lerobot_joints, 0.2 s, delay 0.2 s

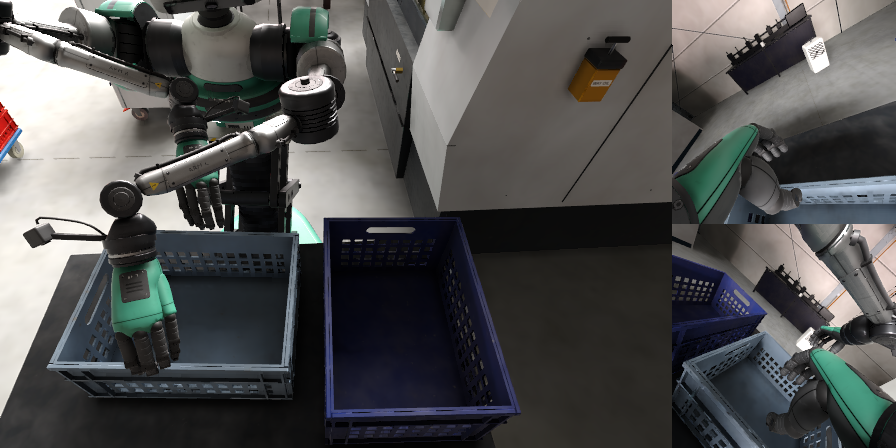R joints 136 26 -114 132 53 -66 104, 435 39 982, 27 8 -96, 92 29 28, 56, tips 15 12 124, 21 82 125, 4 83 126, -12 83 122, -27 85 109. L joints 110 5 -99 58 62 -73 83, 704 -11 982, 14 -7 -99, -92 -37 -10, 56, tips 15 -12 124, 21 -82 125, 4 -83 126, -12 -83 122, -27 -85 109. Torso joints 202. Camera 934 262 1553, -64 1 -77, -2 100 3
{"right_j1.pos": 136.2, "right_j2.pos": 26.0, "right_j3.pos": -113.6, "right_j4.pos": 132.2, "right_j5.pos": 52.7, "right_j6.pos": -65.7, "right_j7.pos": 103.6, "right_grip.pos": 58, "right_thumb_x.pos": 14.6, "right_thumb_y.pos": 11.5, "right_thumb_z.pos": 124.5, "right_index_x.pos": 21.0, "right_index_y.pos": 82.2, "right_index_z.pos": 125.2, "right_middle_x.pos": 4.1, "right_middle_y.pos": 82.5, "right_middle_z.pos": 125.8, "right_ring_x.pos": -12.4, "right_ring_y.pos": 83.2, "right_ring_z.pos": 121.7, "right_little_x.pos": -27.2, "right_little_y.pos": 84.7, "right_little_z.pos": 109.0, "left_j1.pos": 110.2, "left_j2.pos": 5.3, "left_j3.pos": -98.8, "left_j4.pos": 58.0, "left_j5.pos": 62.0, "left_j6.pos": -72.7, "left_j7.pos": 82.6, "left_grip.pos": 58, "left_thumb_x.pos": 15.2, "left_thumb_y.pos": -11.6, "left_thumb_z.pos": 124.5, "left_index_x.pos": 21.0, "left_index_y.pos": -82.2, "left_index_z.pos": 125.2, "left_middle_x.pos": 4.1, "left_middle_y.pos": -82.7, "left_middle_z.pos": 125.6, "left_ring_x.pos": -12.4, "left_ring_y.pos": -82.9, "left_ring_z.pos": 121.6, "left_little_x.pos": -27.3, "left_little_y.pos": -84.7, "left_little_z.pos": 109.0, "t1.pos": 202.2}

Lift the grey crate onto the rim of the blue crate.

{"right_j1.pos": 134.0, "right_j2.pos": 10.4, "right_j3.pos": -112.0, "right_j4.pos": 123.7, "right_j5.pos": 65.8, "right_j6.pos": -81.0, "right_j7.pos": 110.1, "right_grip.pos": 58, "right_thumb_x.pos": 14.6, "right_thumb_y.pos": 11.0, "right_thumb_z.pos": 123.8, "right_index_x.pos": 20.9, "right_index_y.pos": 81.8, "right_index_z.pos": 125.2, "right_middle_x.pos": 4.1, "right_middle_y.pos": 82.7, "right_middle_z.pos": 125.9, "right_ring_x.pos": -12.5, "right_ring_y.pos": 83.1, "right_ring_z.pos": 121.7, "right_little_x.pos": -27.0, "right_little_y.pos": 85.0, "right_little_z.pos": 109.5, "left_j1.pos": 103.7, "left_j2.pos": 14.9, "left_j3.pos": -97.5, "left_j4.pos": 68.7, "left_j5.pos": 57.1, "left_j6.pos": -51.0, "left_j7.pos": 80.0, "left_grip.pos": 58, "left_thumb_x.pos": 14.8, "left_thumb_y.pos": -11.1, "left_thumb_z.pos": 123.8, "left_index_x.pos": 20.9, "left_index_y.pos": -81.8, "left_index_z.pos": 125.2, "left_middle_x.pos": 4.1, "left_middle_y.pos": -82.6, "left_middle_z.pos": 125.8, "left_ring_x.pos": -12.5, "left_ring_y.pos": -82.5, "left_ring_z.pos": 121.6, "left_little_x.pos": -27.0, "left_little_y.pos": -85.1, "left_little_z.pos": 109.5, "t1.pos": 202.3}
